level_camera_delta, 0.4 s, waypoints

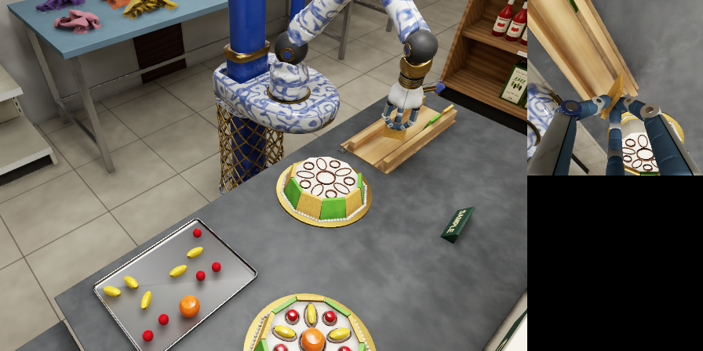R 382 679 928, 5 99 15, -33 16 -93, 5, tips 0 -16 146, 6 4 146, -7 4 146. Base. Camera 1675, 1 69 73, 100 -1 0

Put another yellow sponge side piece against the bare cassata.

R432501450495565504495t500505498i494496496m505497497 B500500500
